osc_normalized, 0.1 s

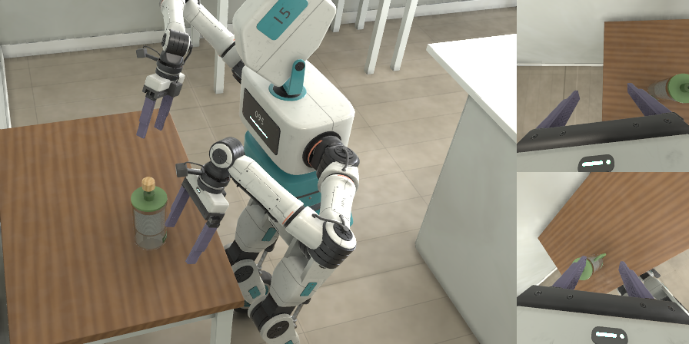R 402 -154 1113, 33 8 -94, -77 -55 -32, 80. L 478 241 1090, 41 0 -91, 0 -100 0, 116. Base. Camera 892 1199 2244, -40 -63 -66, -88 47 8

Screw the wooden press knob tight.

done
